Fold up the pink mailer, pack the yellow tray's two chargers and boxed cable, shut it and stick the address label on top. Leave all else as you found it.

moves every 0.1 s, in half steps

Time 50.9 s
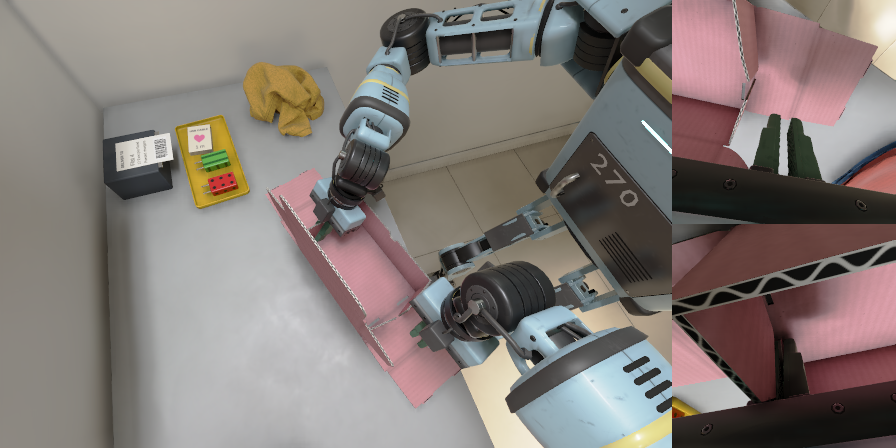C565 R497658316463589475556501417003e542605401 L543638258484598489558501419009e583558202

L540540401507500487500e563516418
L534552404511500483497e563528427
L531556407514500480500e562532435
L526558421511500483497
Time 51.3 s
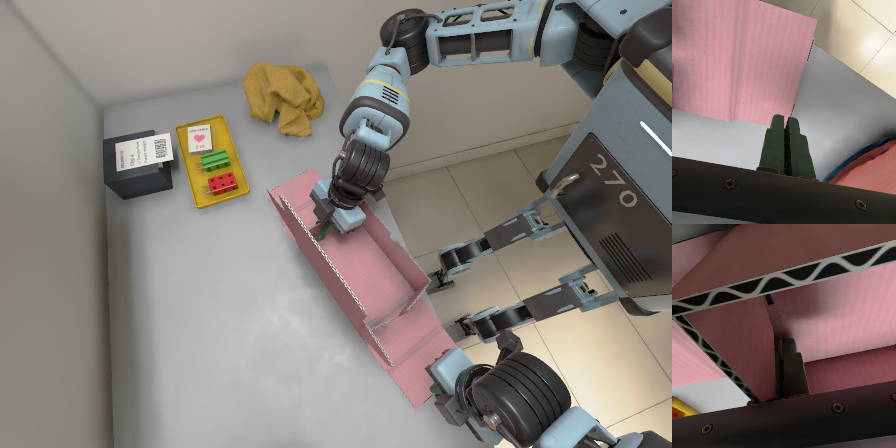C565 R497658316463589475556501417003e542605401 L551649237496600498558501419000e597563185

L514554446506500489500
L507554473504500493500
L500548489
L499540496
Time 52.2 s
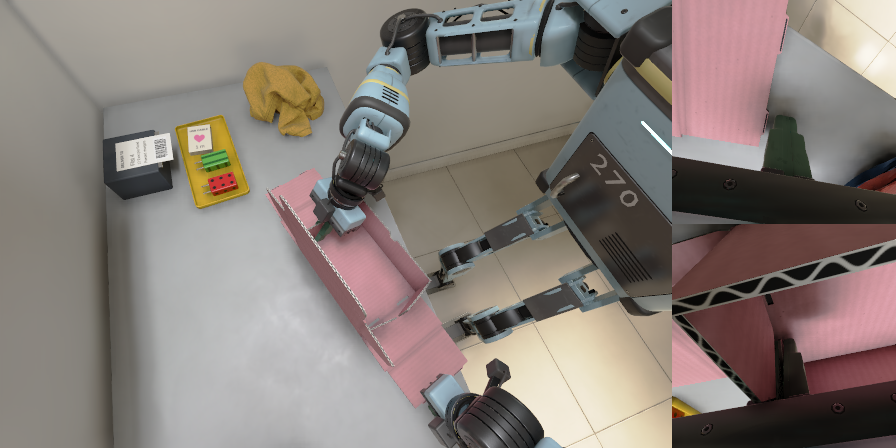C565 R497658316463589475556501417003e542605401 L553661232500600500558500418000e600572182

L490506510
L484504518
L484502518501500501500
L489500511504500504500e499496501
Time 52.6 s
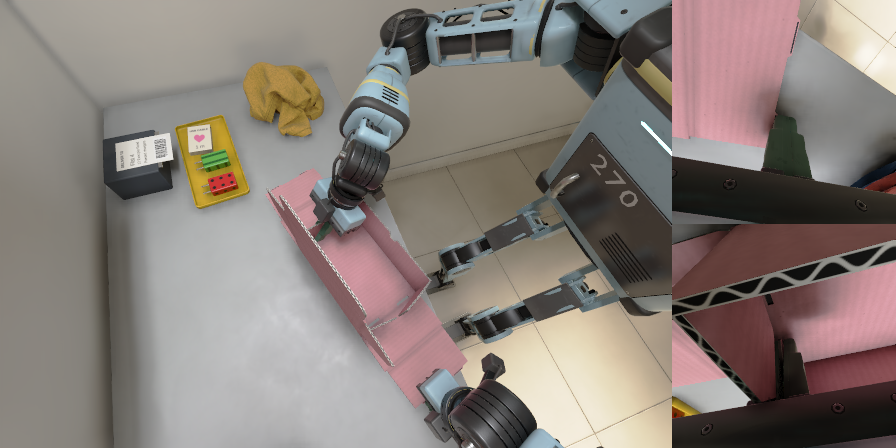C565 R497658316463589475556501417003e542605401 L552661234500600500558500419000e599572184

L491496508513500510500e518494485
L491492508521500516500
L491490508528500520500
L491488508532500521500
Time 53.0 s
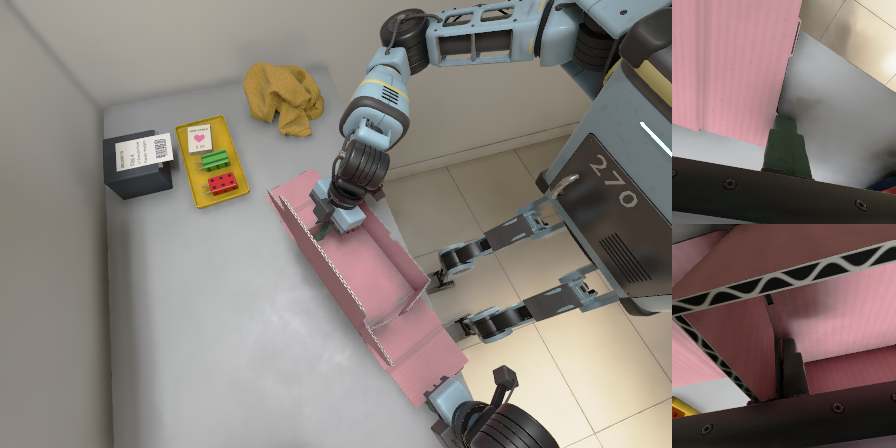C565 R496658316463589475556501417003e542605402 L551660234489598515557519420000e605573179

L491484508534500523500
L491480508532500524500
L491476511531500523500
L490474513528500520500
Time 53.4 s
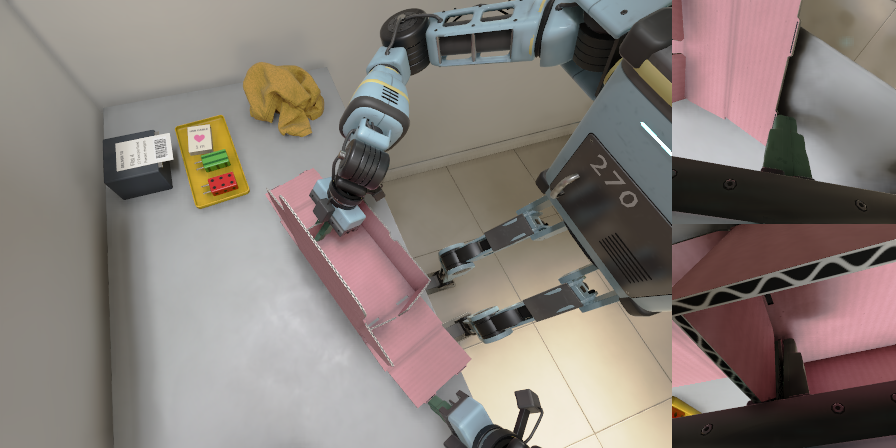C565 R496658316463589475556501417003e542605402 L551656235474590536552544427000e619576172

L486468517525500517500
L480466523523500517500e521500493
L472468539517498520500e500498500
L463474554511494520500
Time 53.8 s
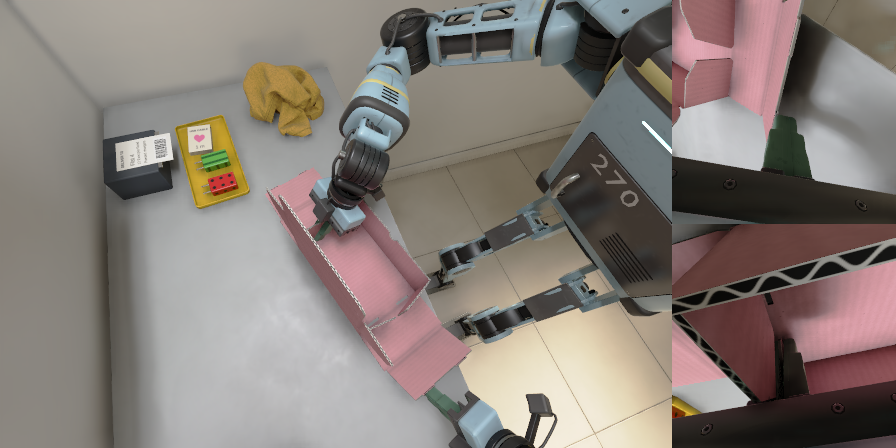C565 R496658316462589476556501417003e542605402 L547649240462580547546560435000e624576170

L462486561508490520500
L464490552506488520500
L477494534
hold
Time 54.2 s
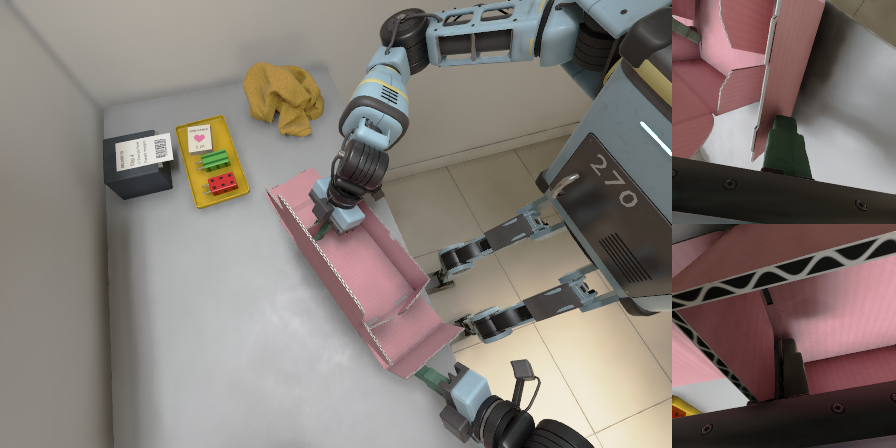C565 R496658316462589476556501417003e542605402 L542647249452574547543567439000e619580172

L496502504501500501500
hold
hold
hold
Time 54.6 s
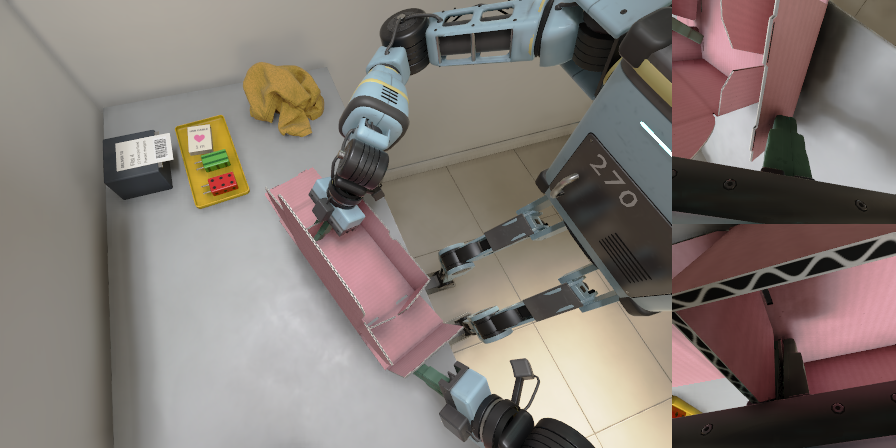C565 R496658316462589476556501417003e542605402 L542647249451573547543567440000e619581172

L496532501499498501500
L494560503
L494568503e491536511
L496554501e491526511
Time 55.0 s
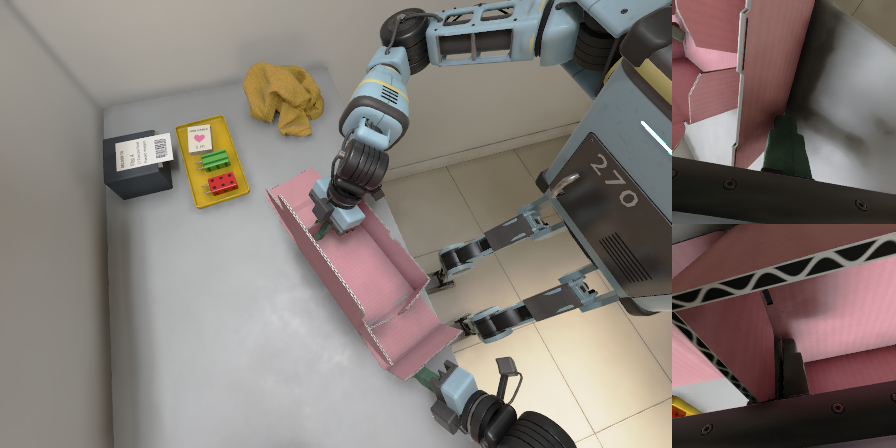C565 R496658316462589476556501417003e542605402 L541657250450573546543567440000e618586173

L496530501e494516506
L496506504500498500510e497506503
L493484504499498501507
L493470504497498503517
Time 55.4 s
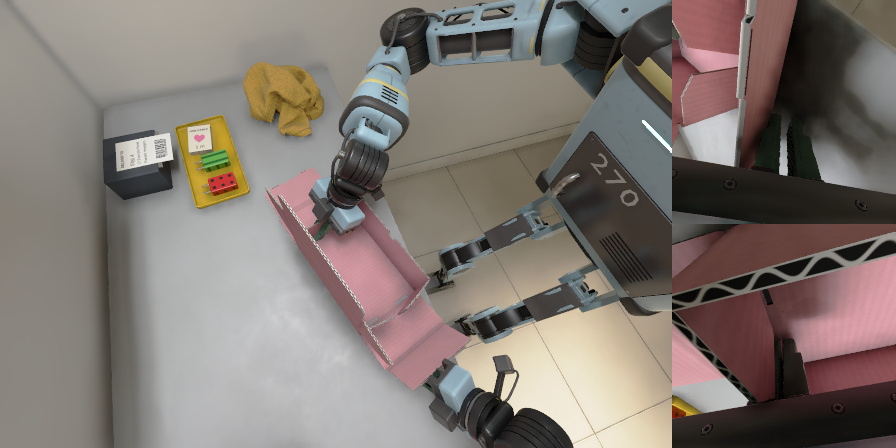C565 R496658316462589476556501417003e542605401 L541658250450573546543567440009e618588174

L489458511499496504500
L484456515499494507537
L480466523499492510500
L477474528499490510531
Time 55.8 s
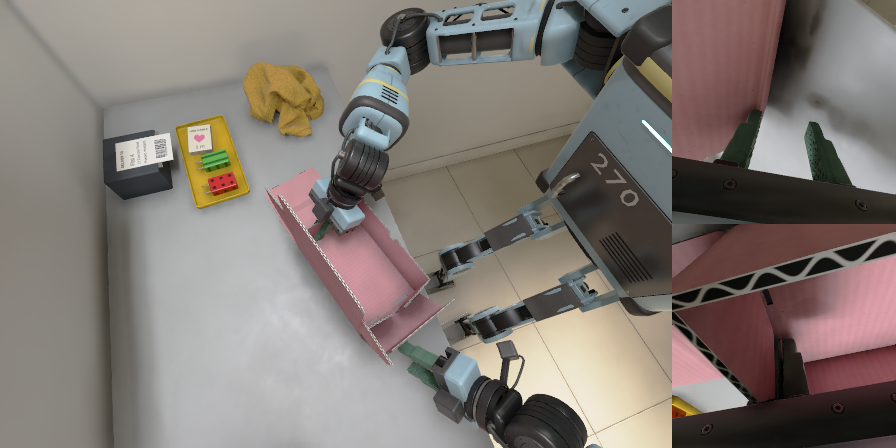C565 R496658316462589476556501417003e542605401 L538649254443571542542569441052e618588174

L473484532499490510500
L470488538499490510509
L470484541497490511500e463522525
L470474541496490510496e457512528
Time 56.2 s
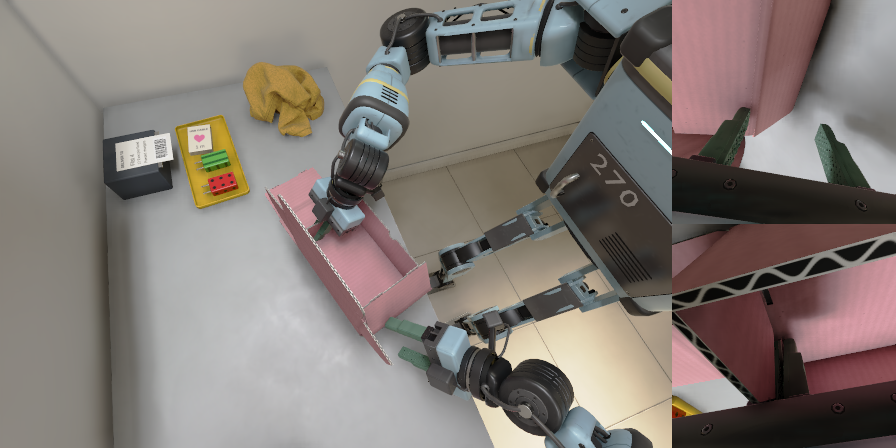C565 R496658316462589476556501417003e542605402 L533645262434566536541571443068e612594179

L472470539493492507500
L473470541490492504494
L473478541486490503500
L472490539483490500504
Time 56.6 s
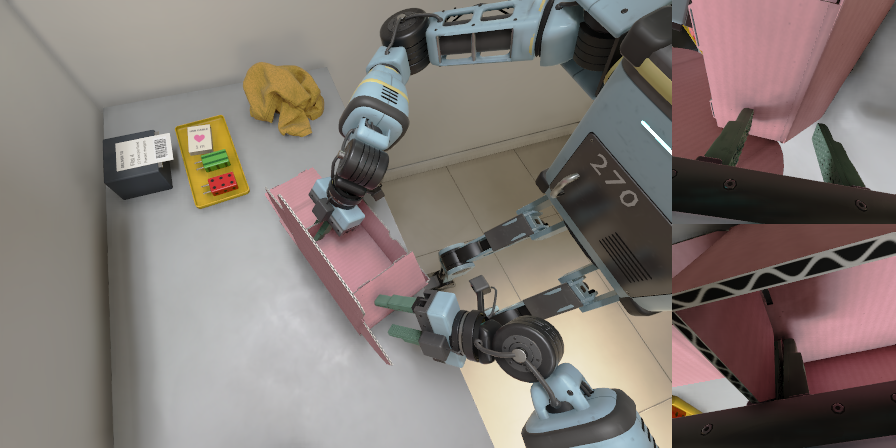C565 R496658316462589476556501417003e542605401 L527639271430567525543567440063e601595187

L477508531475492491500
L484526518465494484500e435480559
L490534510462498479500e439472561
L493536504462500473490e446474559
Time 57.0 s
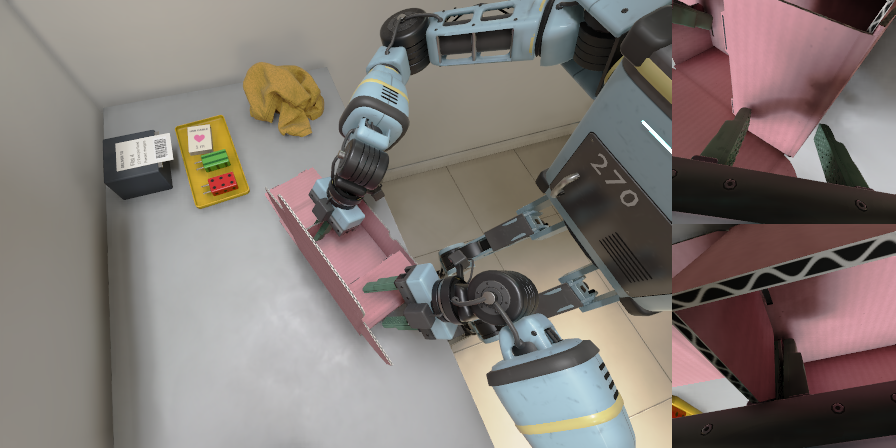C565 R496658316462589476556501417003e542605401 L525643275438578505551545427066e588592199

L497540500461500472500e452480562
L499540499462500473483e457486562
L499542496465500473500e464490561
L499542499469500474492
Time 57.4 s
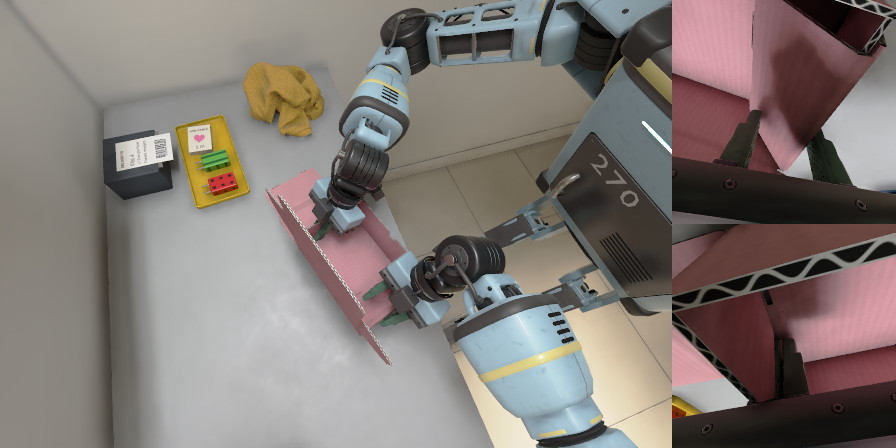C565 R496658316462589476556501417002e542605401 L526649273455587480558511419042e578588212

L501542496470500476496
L504546496473502479483
L507534493483502486500
L506516492496500496473
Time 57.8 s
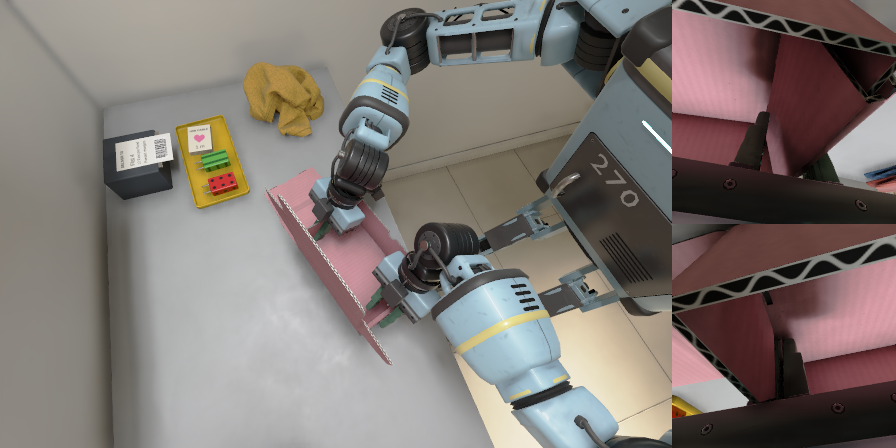C565 R496658316462589476556501417002e542605401 L528655271465587466558492419026e575588221

L501512496501500499500
L500514500500500497490
L501512499500500497490
L501512499503500500491
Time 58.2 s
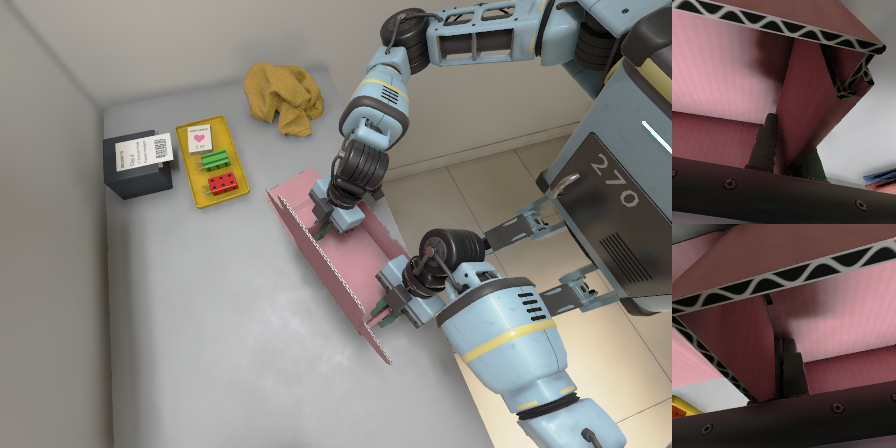C565 R496658316462589476556501417002e542605402 L528655270464588469558495418014e576589219

L500510500504500501493
L500510500504500501493
L499510501503498500494
L499510501500498497495
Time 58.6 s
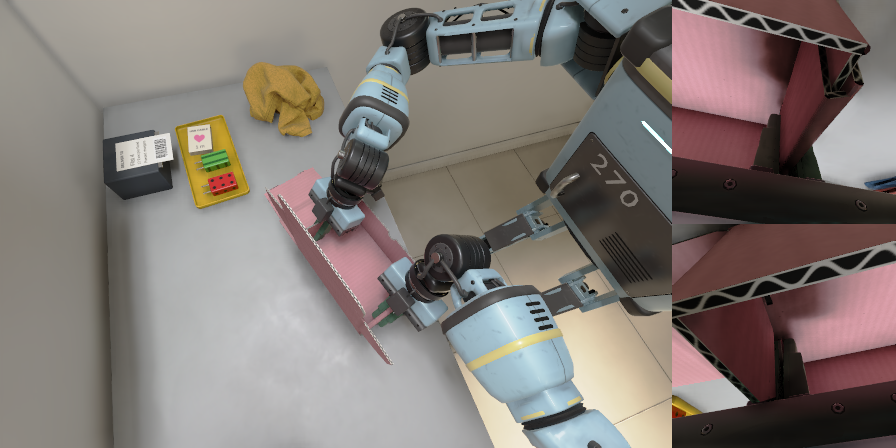C565 R496658316462589476556501417002e542605402 L528655270461588472558500419009e577589216

L499510501499500496495
hold
hold
L500514500500500497510
L500516500500500497497
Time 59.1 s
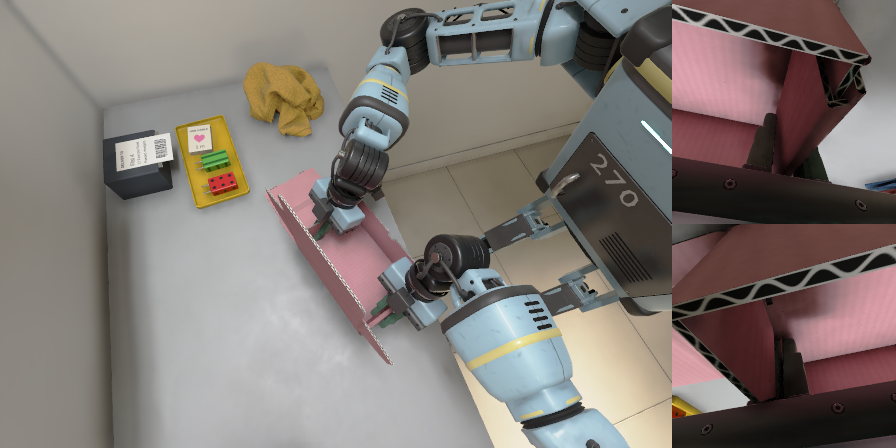C565 R496658316462589476556501417002e542605401 L529656271461588472558500418017e577590216

L499514496497500497492
L499506496499500499500
L497506497499500499497
hold
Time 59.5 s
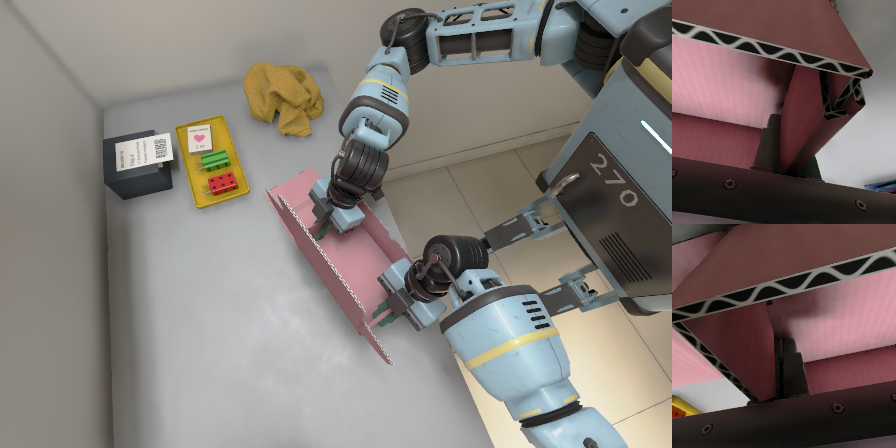C565 R496659316462589476556501417002e542605401 L529657270462588472558499418009e577590216

hold
L497508497
L497516497e499500504
L497524497
L497534497
L497540497500500497510
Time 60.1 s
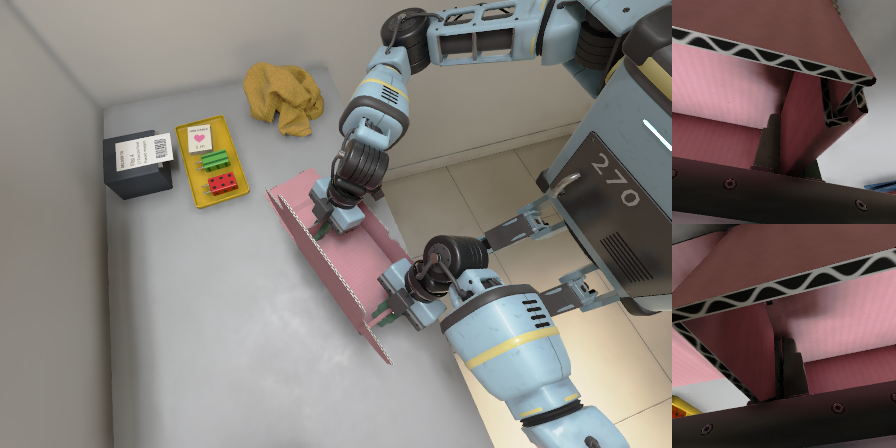C565 R496658316462589476556501417002e542605401 L529657270461588471558499419009e577590217

L497540497500500497504
R504524496500500497520 L497540497
hold
R504524493
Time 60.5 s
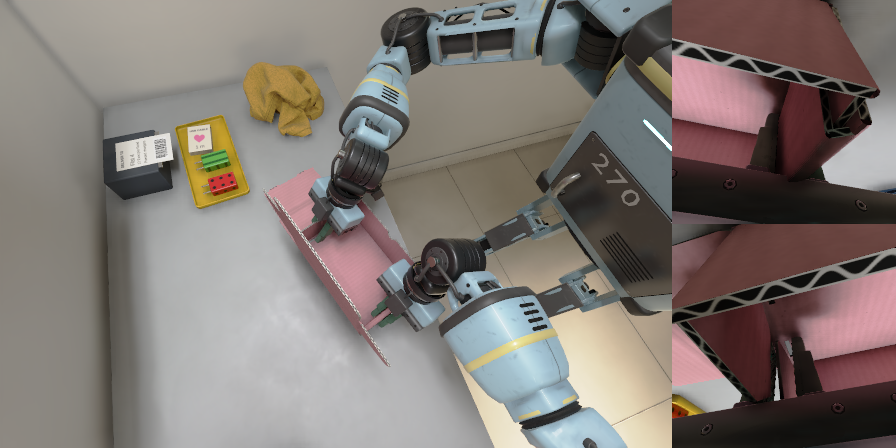C565 R496658317462589476555502417021e542605401 L529658271463589474558500418013e578591216

R506524492499498496500
R507520493
R511510497 L496522493
R517492503 L496516493
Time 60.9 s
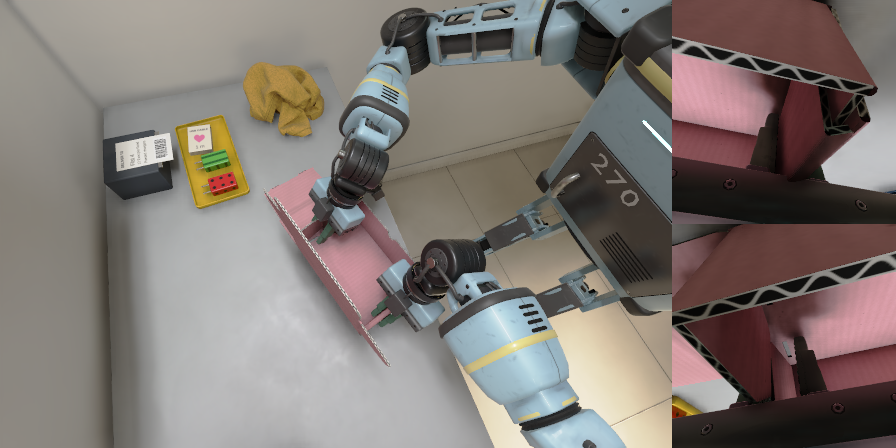C565 R496658316463590475556501417023e542605402 L529659271464590475557500418013e578591216

R524460516 L494514491
R525426523
R527414530
R518418533503500497491
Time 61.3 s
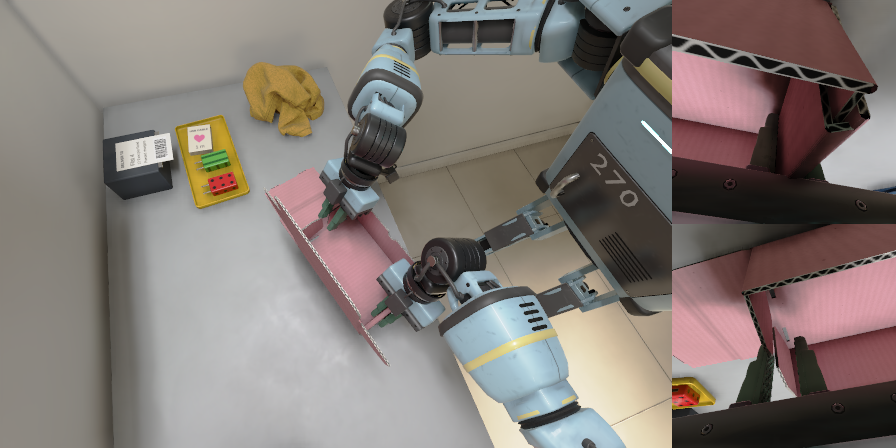C565 R502645320463590475556500417022e543600408 L529658271463589474557500418013e577591216

R480440542511498486500
R439466552517498475492e479458493
R418492559519498470500
R412514565517498472500
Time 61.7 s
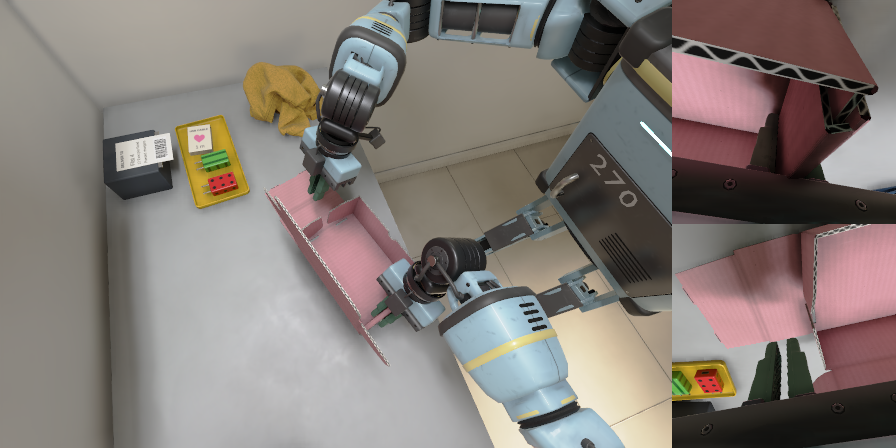C565 R493637331477596484557500418008e540592408 L529658271463589473557500418013e577591216

R415534565516500476500
R418548562514500480492
R422556560514500483500
R428558558513500484500
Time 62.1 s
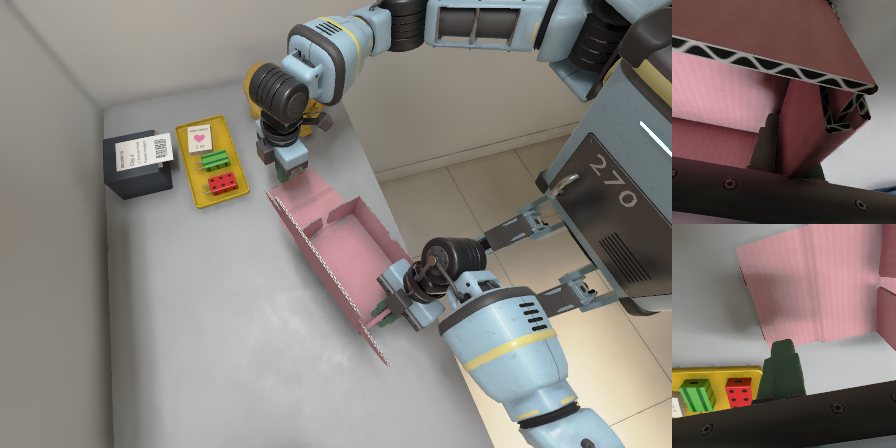C565 R476645345493600494557499418000e536592400 L529658271463589473557500418013e577591216

R446558542510500487500
R467556524507500493500
R486554511
R496548504
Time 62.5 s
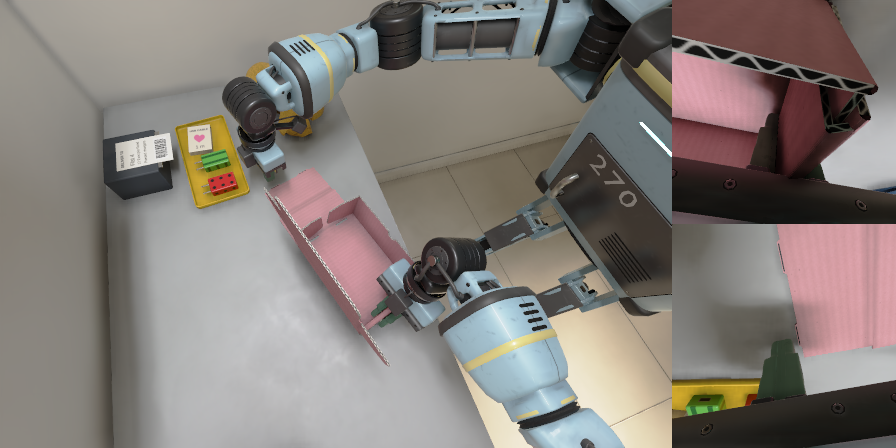C565 R468656352500600499557499418000e534595391 L529658271463589473557500418013e577591216

R496536501
R497524500
R499514499
R499510499
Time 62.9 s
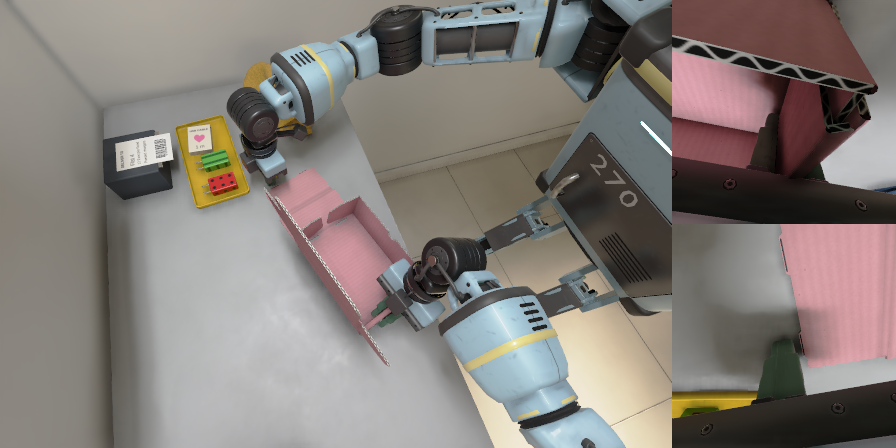C565 R468660352499600500557500418000e534596390 L529658271463589473557500418013e577591216

hold
hold
R510506490
R517502483e503496508
R516500485497500497500
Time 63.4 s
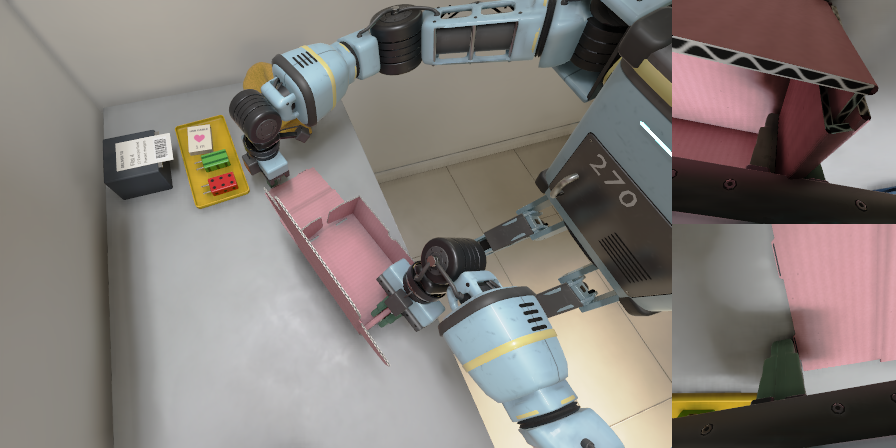C565 R470660350499600500557501418000e534596391 L529658271463589473557500418013e577591216

R506498492496500496500
R504498490487498490500
R504494490479498484500
R506492489472500480500
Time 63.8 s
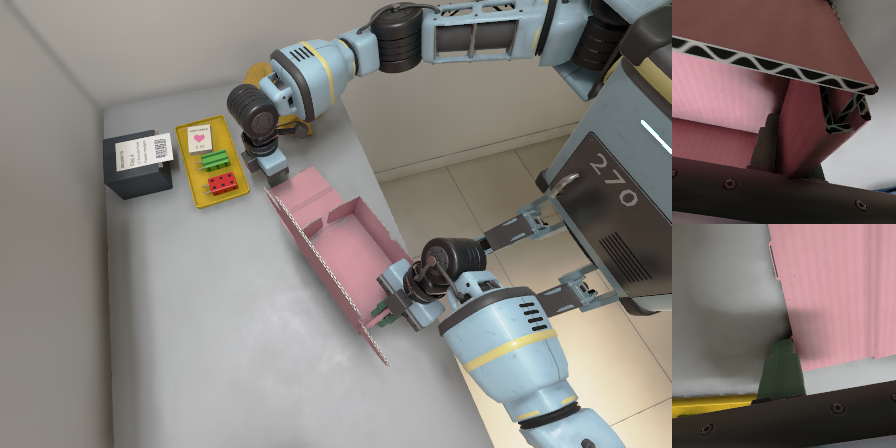C565 R470659350504600492557491418000e534596392 L529658271463589474557500418013e578591216

R506490489469500477500
R506486489468498476500
R506484489468498476500
R506480486469498477500
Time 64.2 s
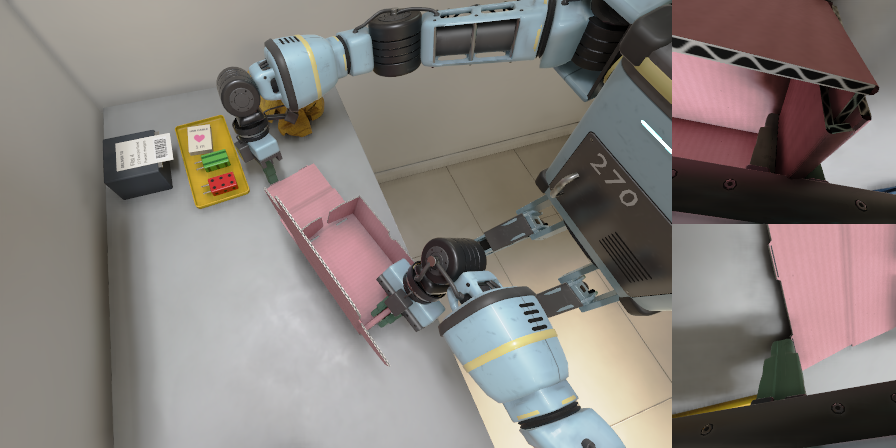C565 R471656350520594471553465423000e533596387 L529658271463589474557500418013e578591216

R507476484470500479500
R511472480473500482500
R514470475479500484500
R523474463480502489500
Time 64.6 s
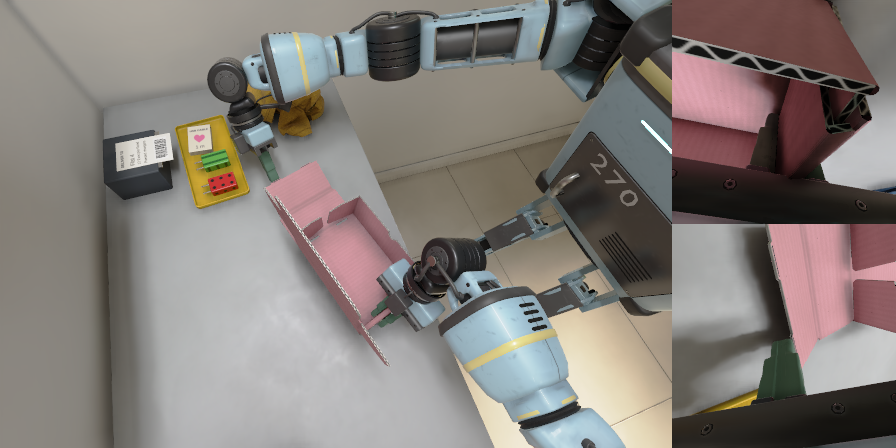C565 R472650347531584454548445431000e531594382 L529658271463589474557500418013e578591216

R533480453480504494500
R538488451479508498500
R537488455479510501500e532532567
R528494466484508501500
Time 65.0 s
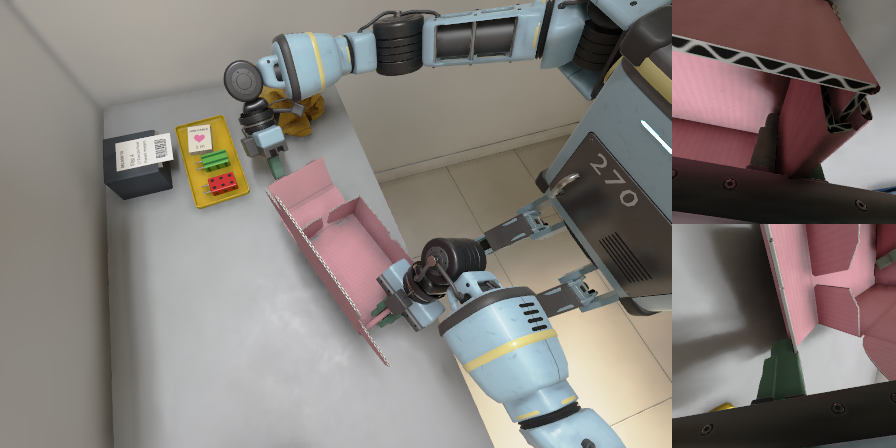C565 R479646339528576441544435437000e537600394 L529658271463589474557500418013e577591216

R517502477
hold
R499502499499500499500
R497504500
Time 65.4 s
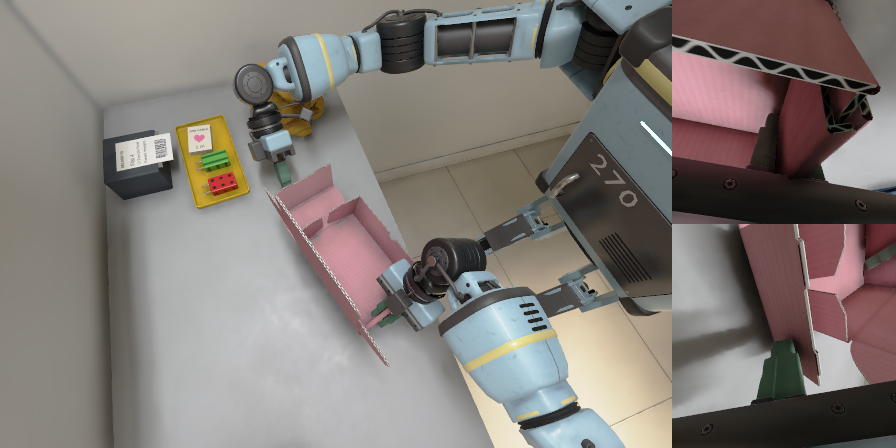C565 R482646336527574439543433439000e538601397 L529658271463589474557500418013e577591216

R497524500
R500554500499502501500
R501566499499504501500
R501562499
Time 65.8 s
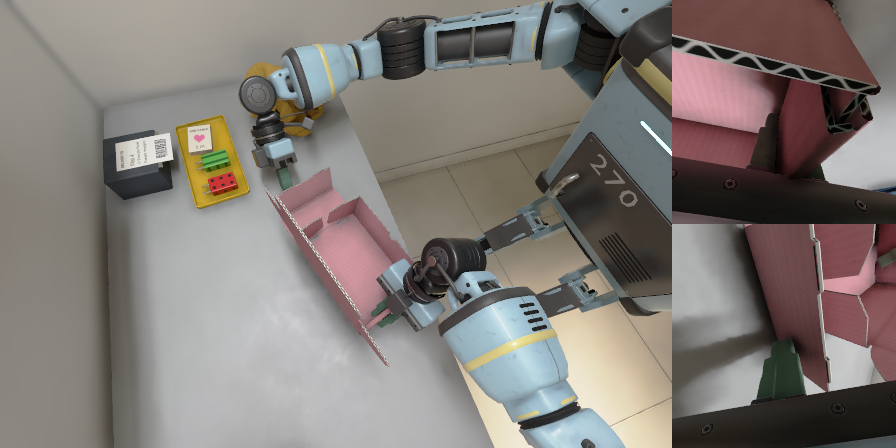C565 R482654336526574437542433439000e539605396 L529658271463589474557500418013e577591216

R500540494
R500518494500500500510
R501492493500500500507
R504472490499500501520
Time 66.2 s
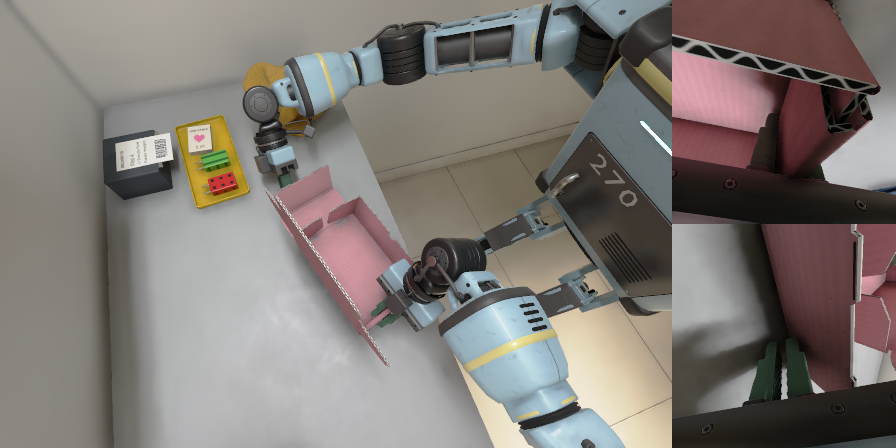C565 R482657336525574437542433439003e540606395 L529658271463589474557500418013e577591216

R506462489497502503500
R509458483494506503539
R513464476492508503500
R516474470490508504531e515500530
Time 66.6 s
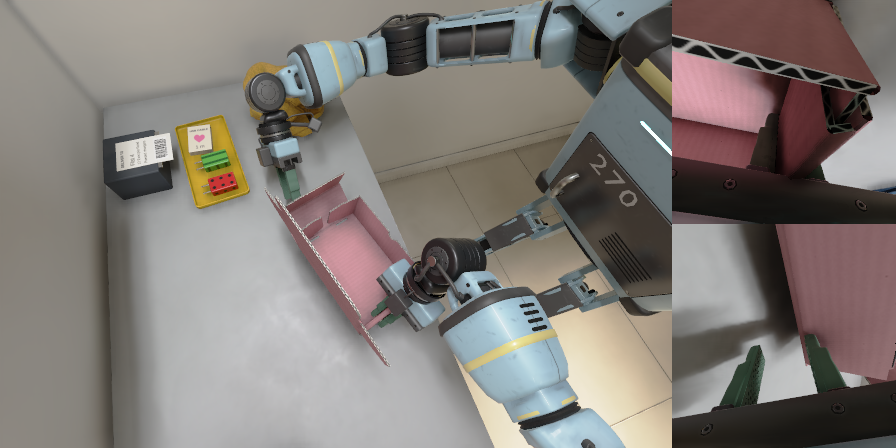C565 R484649333521572433542432440046e542606401 L529658271463589474557500418013e577591216

R520486466490508504500
R523490463490510504508
R527488462491510506500
R528478461493510507496
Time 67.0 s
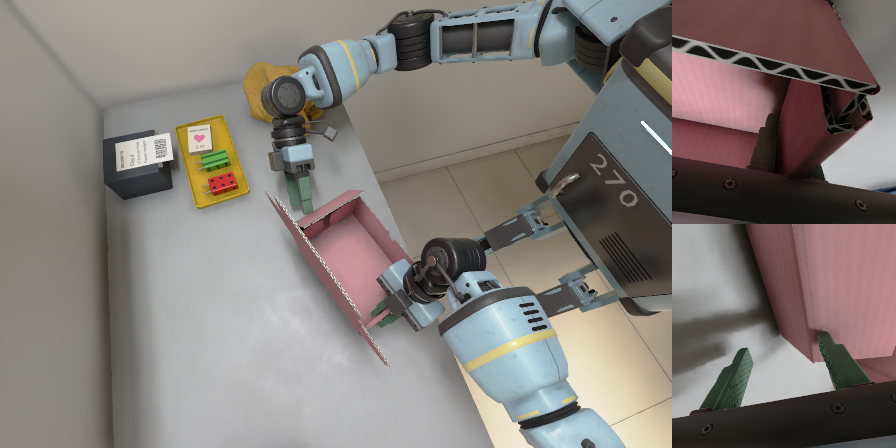C565 R489645325513567427540429442068e546607407 L529658271463589474557500418013e577591216

R528472461496508510500
R527472462499508510500
R527476462500510511500
R528486463503510514500
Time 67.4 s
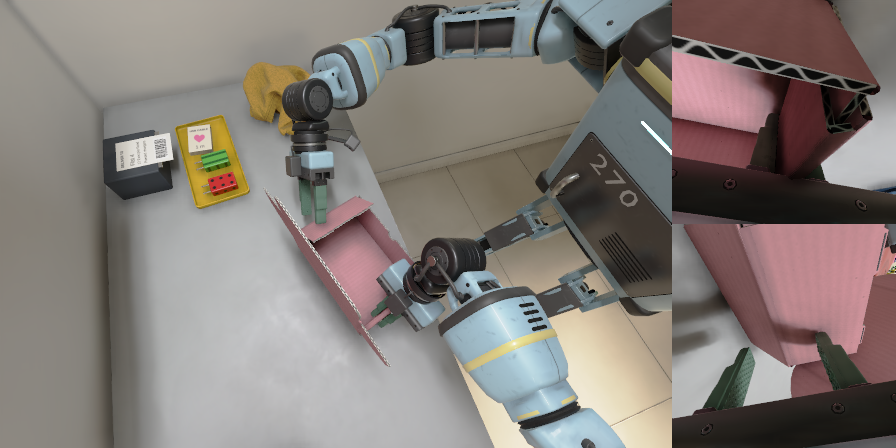C565 R496639317503567426541432440063e549607411 L529658271463589473557500418013e577591216

R523504469511508520500
R514522477523506526500
R506530486531502528500
R504538490537500526492
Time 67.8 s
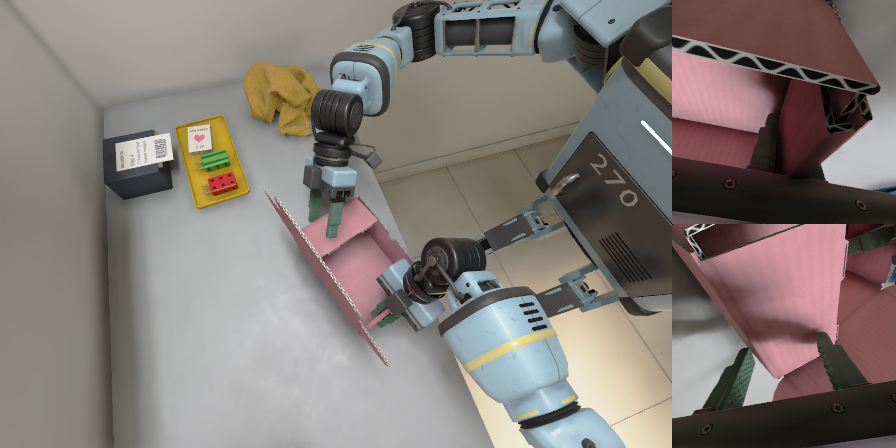C565 R499641312486576436549450429064e549605411 L529658271463589473557500418013e577591216

R501540493538500524500
R499540499539500526481
R497542500537498523500
R499546499534498520492e483506466
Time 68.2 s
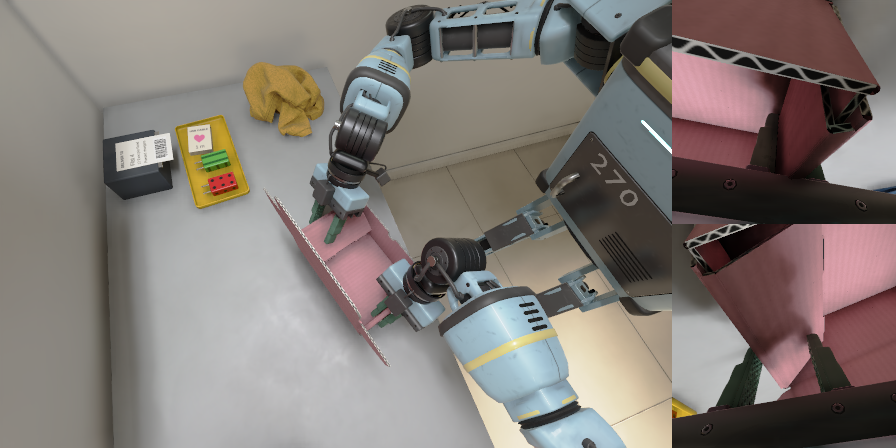C565 R499647313469586460556483419046e545606405 L529658271463589473557500418013e577591216

R499548504534498520496
R500548506531498517490
R496538510523500511482
R493520510510500504490
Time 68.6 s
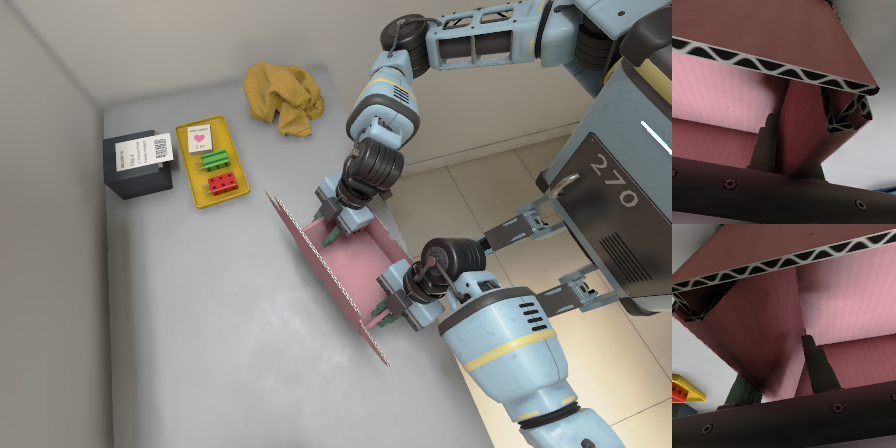C565 R497653315456587479556508418030e543607400 L529658271463589473557499418013e577591216

R501516501501498499490
R499514504501500499470
R497508503500500497500
R499510501500500497500
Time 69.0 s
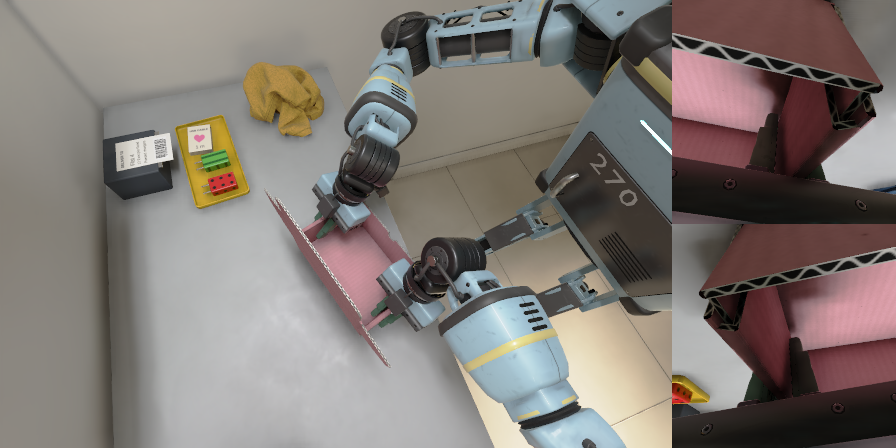C565 R496654317457588477557507418011e543606402 L529658271463589473557499418014e577591216

R501510499499500496500
R500510500496502496500
hold
hold
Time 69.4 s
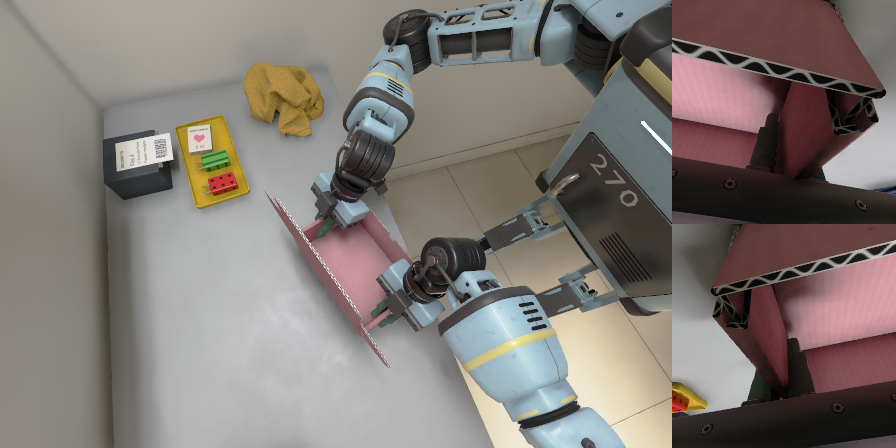C565 R497654317460588474557501418009e544606403 L529658271463589473558499418014e577591216

R500510500501500499500
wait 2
R499514501501500499510
R499516501501500499497
R499518501
hold
R499528501
R499536501501500499509
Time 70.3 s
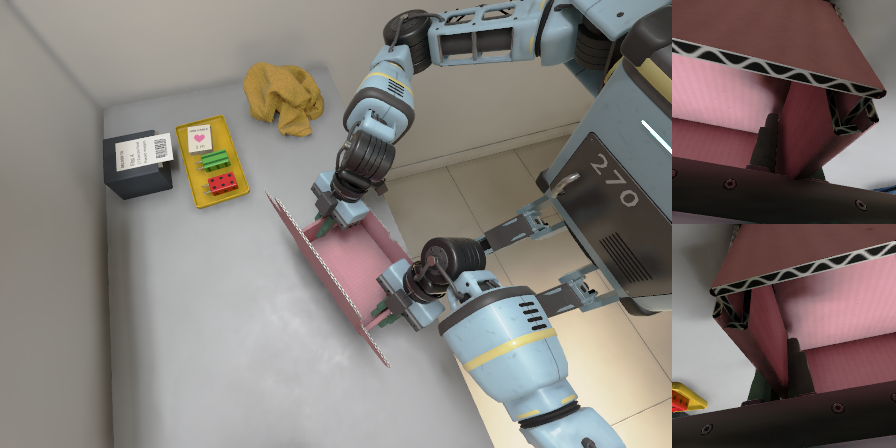C565 R497654317460588473557501418009e544607403 L529658271463589473558499418014e577591216

R499546501
R499550501503500497510
R497536500501500499503
R496534501
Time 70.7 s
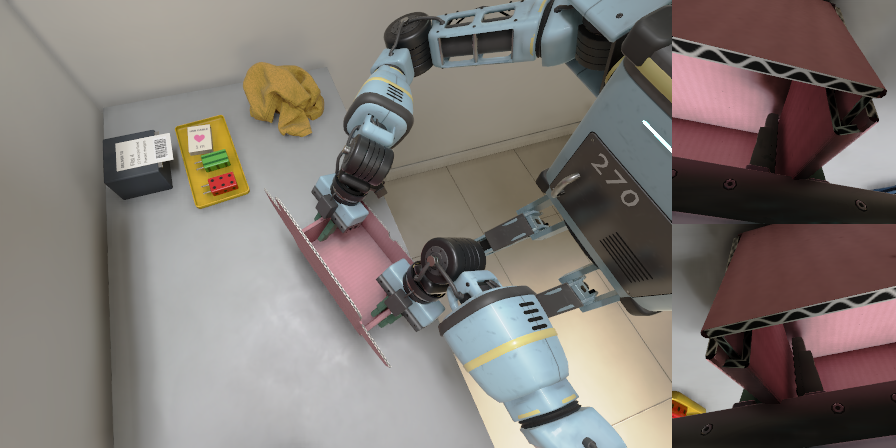C565 R497657317461588474557501418013e545608403 L529658271463589473558499418014e577591217

hold
L496516496496500501508
R494524500 L497508494497500503500
R494514500500502503508 L499496496499500504507
